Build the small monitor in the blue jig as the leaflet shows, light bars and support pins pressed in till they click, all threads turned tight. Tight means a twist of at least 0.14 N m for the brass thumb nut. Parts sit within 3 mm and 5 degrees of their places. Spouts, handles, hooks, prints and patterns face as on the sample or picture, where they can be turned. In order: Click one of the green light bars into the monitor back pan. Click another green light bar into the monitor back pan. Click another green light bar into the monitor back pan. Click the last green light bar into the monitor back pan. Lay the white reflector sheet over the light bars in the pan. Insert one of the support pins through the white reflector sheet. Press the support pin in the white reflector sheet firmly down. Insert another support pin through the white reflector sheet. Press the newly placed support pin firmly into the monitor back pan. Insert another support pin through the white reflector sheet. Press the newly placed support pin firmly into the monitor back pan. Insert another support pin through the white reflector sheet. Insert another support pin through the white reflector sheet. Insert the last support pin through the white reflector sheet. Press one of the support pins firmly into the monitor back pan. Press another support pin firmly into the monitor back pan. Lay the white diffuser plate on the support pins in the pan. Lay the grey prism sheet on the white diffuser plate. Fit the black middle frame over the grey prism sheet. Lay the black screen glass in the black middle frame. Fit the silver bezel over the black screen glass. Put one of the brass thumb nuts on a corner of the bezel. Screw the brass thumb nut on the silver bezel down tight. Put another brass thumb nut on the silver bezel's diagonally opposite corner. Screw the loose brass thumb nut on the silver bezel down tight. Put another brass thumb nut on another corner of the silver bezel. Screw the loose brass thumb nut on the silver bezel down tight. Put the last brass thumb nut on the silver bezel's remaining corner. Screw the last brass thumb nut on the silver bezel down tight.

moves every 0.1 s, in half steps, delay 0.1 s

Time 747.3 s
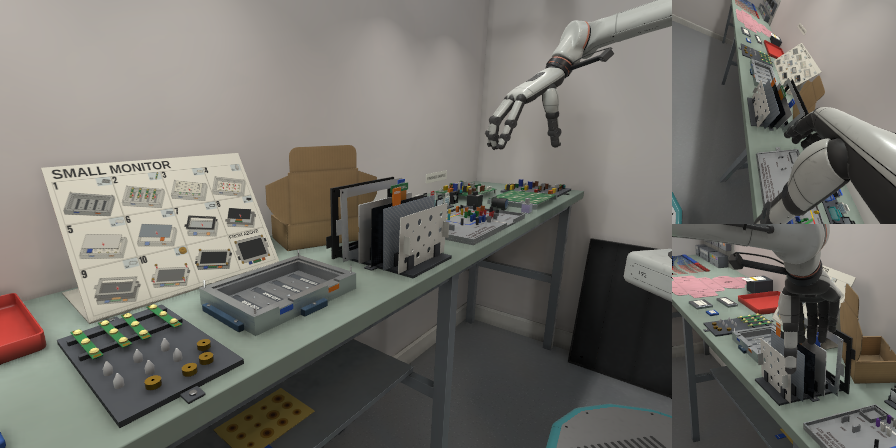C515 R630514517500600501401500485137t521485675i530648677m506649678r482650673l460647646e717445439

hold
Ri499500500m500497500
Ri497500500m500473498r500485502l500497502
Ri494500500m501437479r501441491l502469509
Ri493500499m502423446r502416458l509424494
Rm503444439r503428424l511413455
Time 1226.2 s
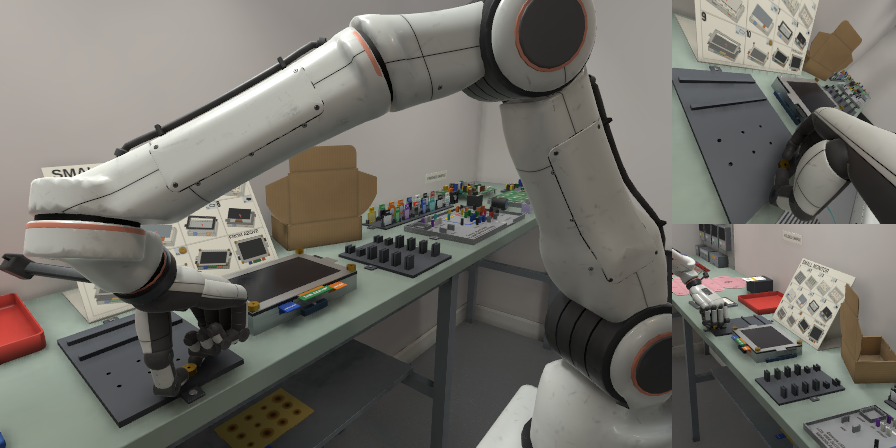C515 R451582365500600503523497597006t525546654i525584656m509562605r486557594l470555585e544482344

R501480508502496501500t500504499i500497499m500500495r500500496l501501496
R497470520502488501500i500497499m500500495r500500496l501501496
R491460546500474500500r500500496
R487454572500462500500i501496499m500500496r500501496l500501497
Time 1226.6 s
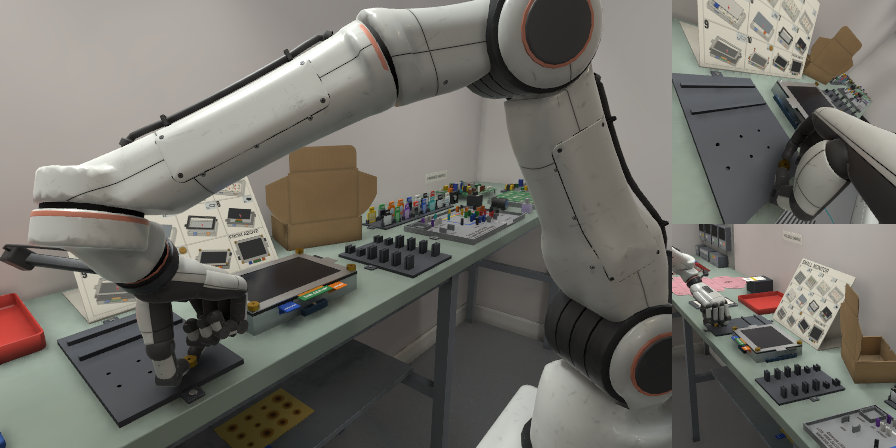C515 R451579367500600504518496598004t524547654i525583656m509561599r486557589l470556580e546481345

R484456590500456500500m500500496r500501496l500501497
R481462597500454500500t501504499m500501496l500501497
R479472599500452503500r499501497
R480478602500452503500m500502498r499502498l500501498
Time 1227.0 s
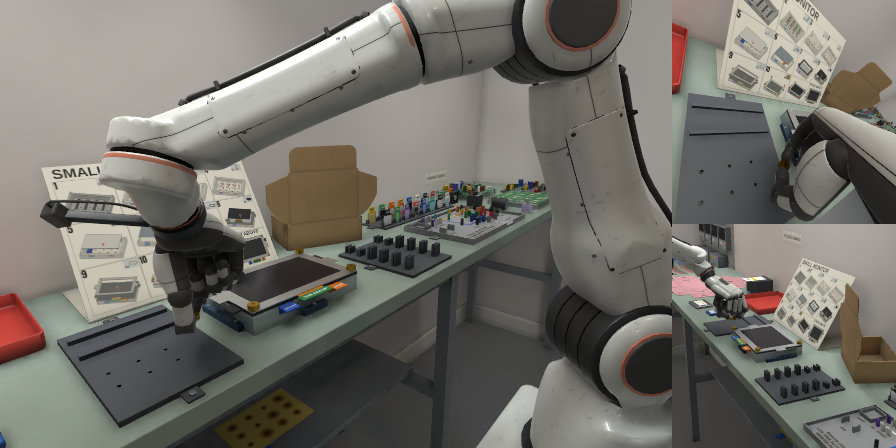C515 R447570385500600503487497599004t524547654i526583657m509561593r486558584l470557576e555477350

R480484605502452504500
R479490603502452504500
R479498603502452504500
R481502597502456504500
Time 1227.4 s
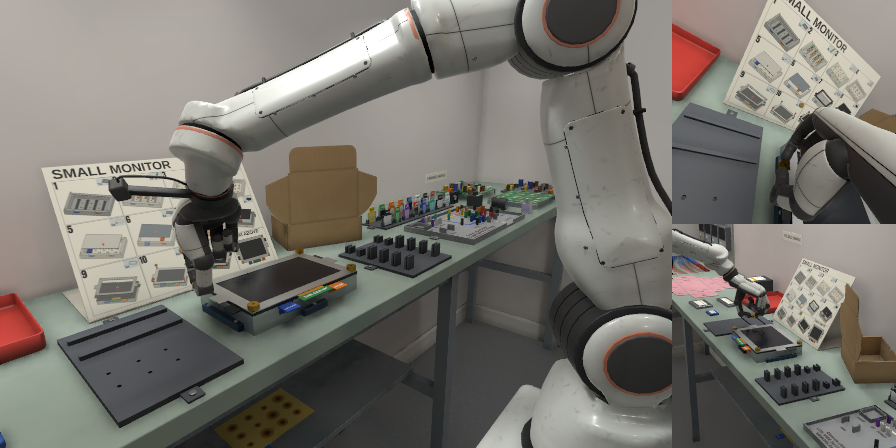C515 R442567407500600503451497587005t524547654i526583657m509563591r486559582l469558574e560476356

R486506577502466504500
R492504551501478506500
R498502523
R501500508502498504500
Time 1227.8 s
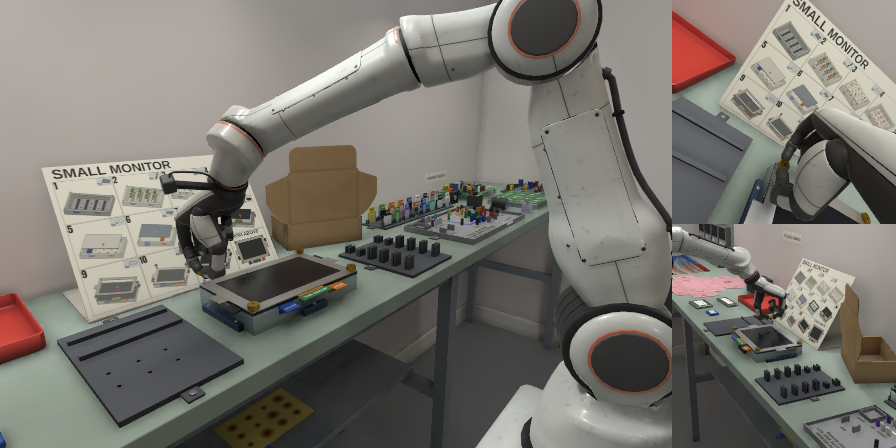C515 R439568422499600503431497573005t524547654i526583657m509563591r486559582l469558574e558477362

hold
hold
hold
hold
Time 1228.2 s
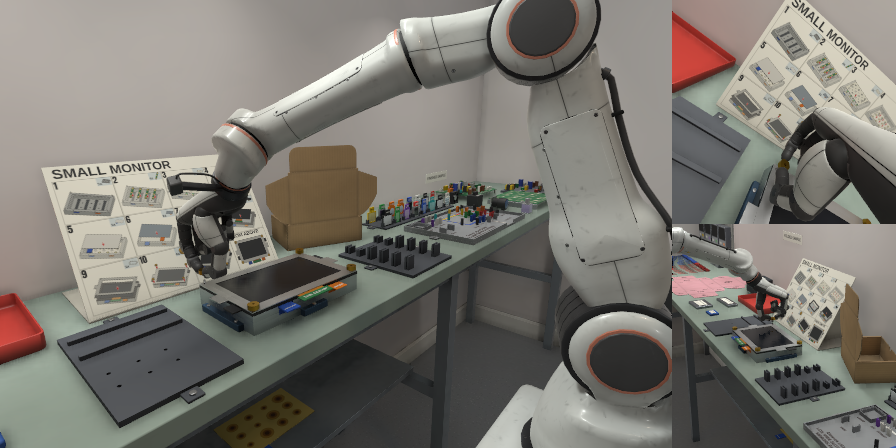C515 R438569425497600504430495571005t524547654i526583657m509563591r486559582l469558574e558477362

R502498497
hold
R502498497
hold
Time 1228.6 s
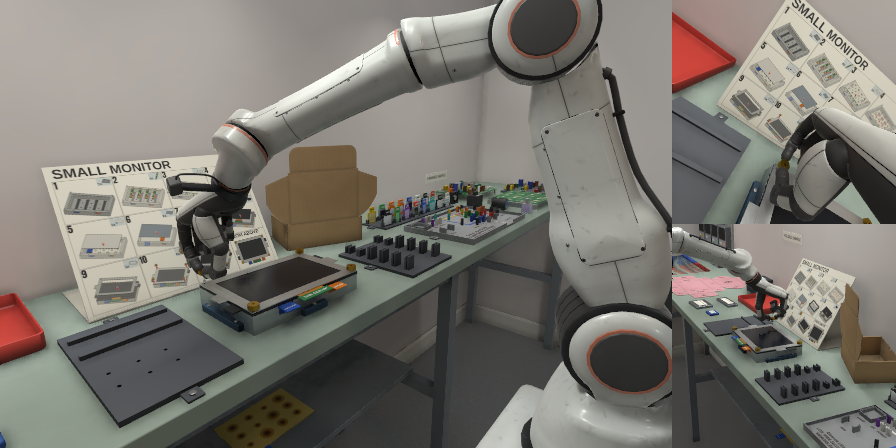C515 R438569424497600504430495571005t524547654i526583657m509563591r486559582l469558574e558477362

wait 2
R502504501498502499500
R502512501
R502514501498502499500
R503510502
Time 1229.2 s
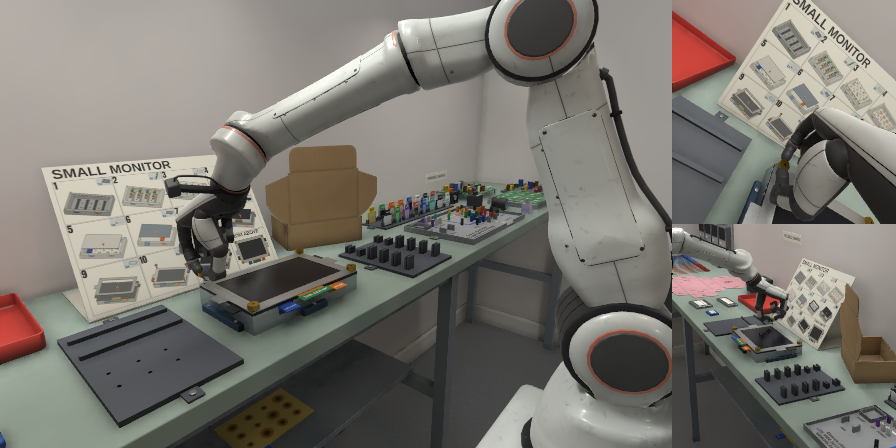C515 R438570424497600503430496572005t524547654i526583657m509563591r486559582l469558574e557478362

R502508501
R503506500
hold
R503498500
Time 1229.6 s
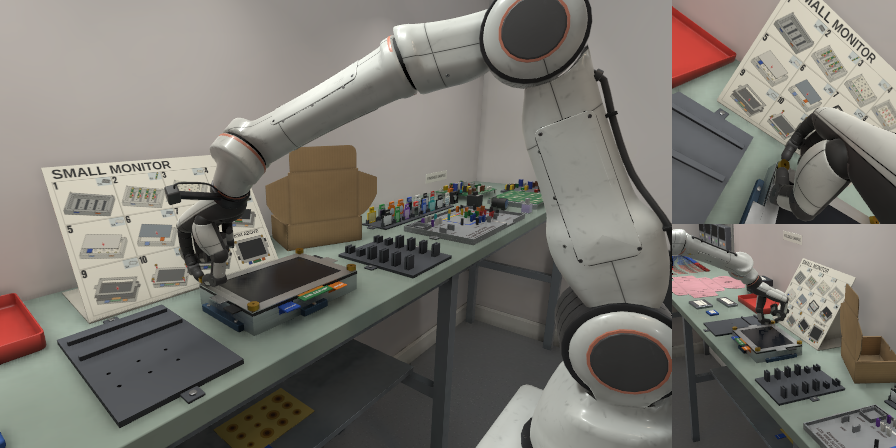C515 R438573424498600503431497572005t524547654i526583657m509563591r486559582l469558574e556478362

hold
hold
R505500496502524501500t501505498i501495497m500500499r500501499
R506500495503548502500t501506498i501494497r500502498l500501499
R505500496503566500500m500501498
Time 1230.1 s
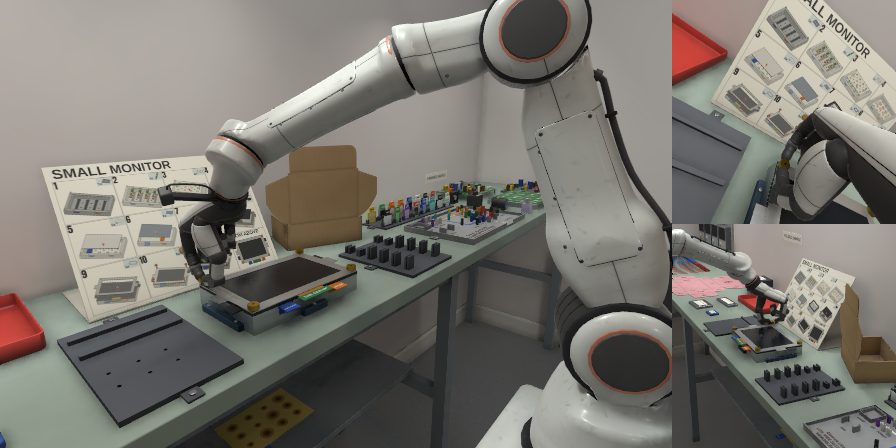C515 R438573424497600503440496580004t524548654i526583656m509563591r486560581l469558574e556478362

R504498498503580500500
R502498497503586500500r500501499l500500499
R502498497501584498500
R502500497500582497500
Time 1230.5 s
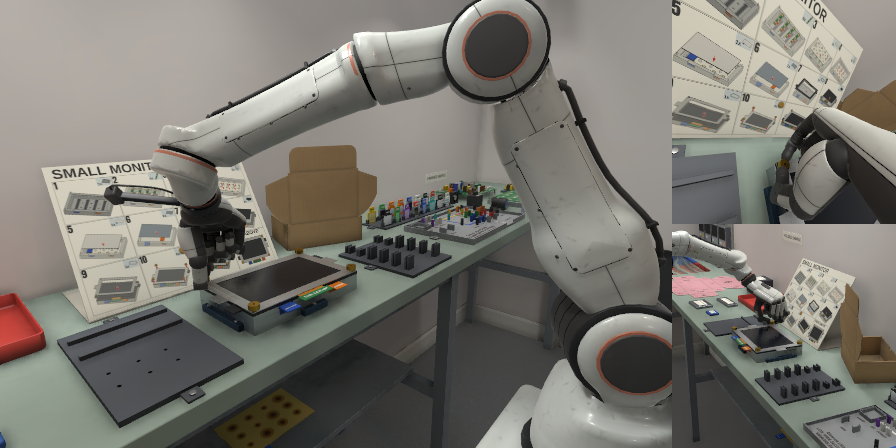C515 R439573424498600505495495600004t525548654i526583656m509564589r486561580l469559573e545482361

R502500497500580497500
R501498498500578497500
R501498498500572497500
R503500500500564497500
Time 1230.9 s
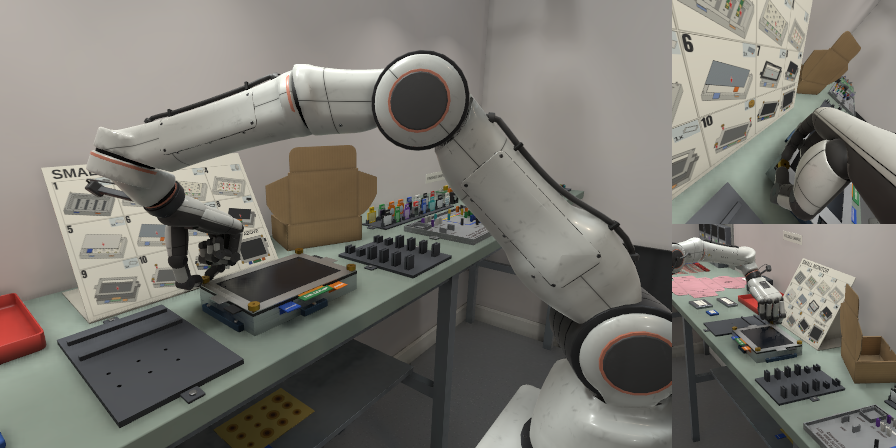C515 R439573423501600504552496585005t524548654i526583656m509564589r486561580l468559572e527495364

R503500500500560497500t501504499i500495498
R503498500500552497500t500502499i500498499
R501500498498538499500t500500499i500501500
R503500500498510499500t500499500i500501500
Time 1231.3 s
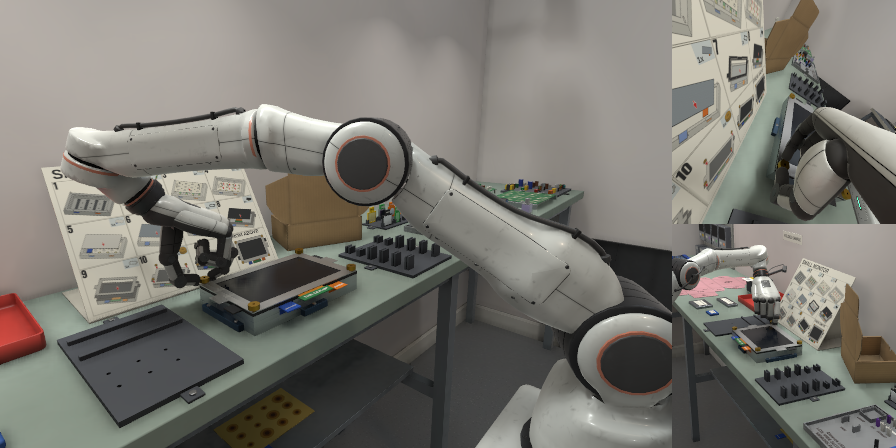C515 R439573423503600504582495557005t524547655i525583657m509564589r486561580l468559572e513511369

R504500501498478499500t500498500i500502500
R506498499500458500500t500497500i500502499
R504498501499448502500t500495500i500506500m500499502r500499501l500499501
R503496500499442502500i499505500m500499507r500497504l501498505
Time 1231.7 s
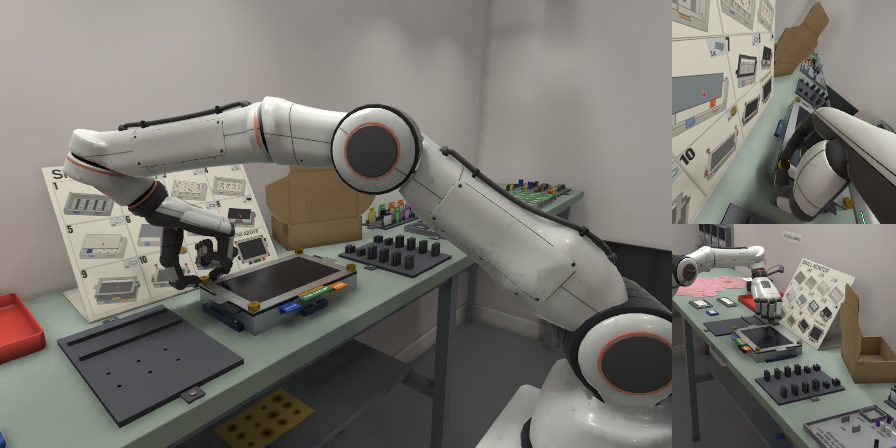C515 R439573423504600503570495571009t524545654i526586656m509564589r486561580l468559572e515507368

R503496500500434503500t500499500m500499508r500495506l501498504
R503496500500428503500m500500509r500498509l501498508
R503496502500422503500m500500508r500500506l501499505
R503496502500420503500m500500503r500499505l500500504
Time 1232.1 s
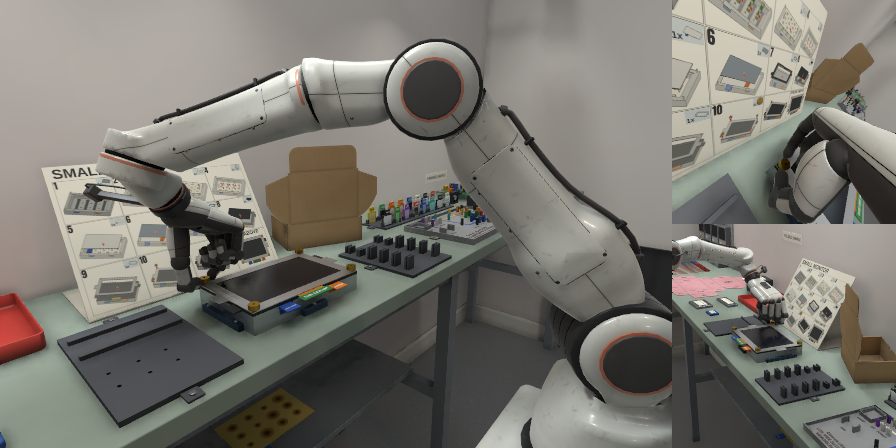C515 R439573423502600504526495596013t524543654i525590657m509563599r486557588l469556579e530492363

R504496501500418503500m500500503r500500503l501500502
R503496500500414503500m500500502r500500503l500500502
R502496501499414504500r500500503l501500502
R503496502499422504500m500500502l500500502
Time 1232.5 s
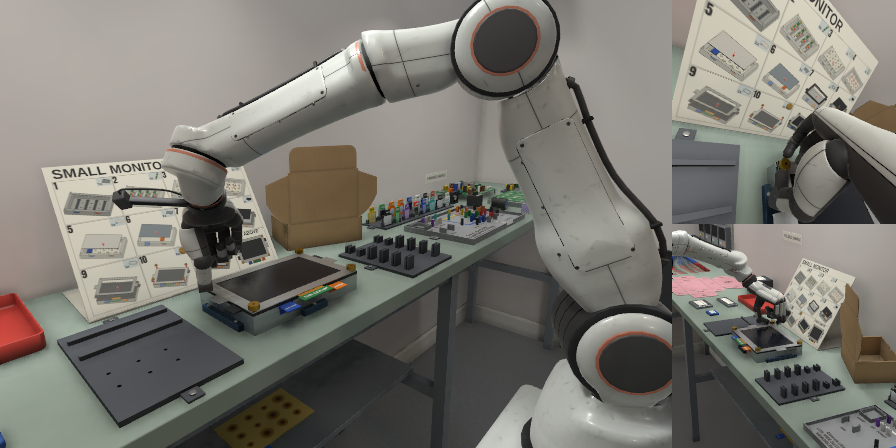C515 R439574424500600505463496593013t524543654i525591657m509563603r486557592l469556583e547481361

R503494502499438504500m500499502
R502494501499446504500l501499501
R503494502499454504500l501499501
R503496502499458504500
